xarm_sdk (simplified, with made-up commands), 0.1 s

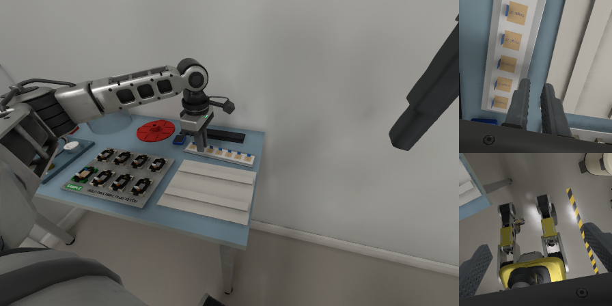R 267 -97 334, 0 0 -100, 0 -100 0, 110. L 459 289 59, 0 0 -100, -99 -15 0, 15. Base. Head 25 42. Camera 116 35 407, 67 31 -67, 42 -91 0
right.set_servo_cartesian([266.7, -96.7, 333.9, -180.0, 0.0, -0.1])
right.set_gripper_position(850)
left.set_servo_cartesian([458.6, 288.6, 59.2, -180.0, -0.2, -81.6])
left.set_gripper_position(115)
base.move(0.0, 0.0, 0.0)
head.move(25.0, 42.1)

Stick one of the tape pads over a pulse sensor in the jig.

right.set_servo_cartesian([266.8, -96.8, 333.8, -179.9, 0.0, -0.1])
left.set_servo_cartesian([481.1, 242.8, 59.2, -180.0, -0.2, -82.1])
base.move(-0.1, 0.0, 0.0)
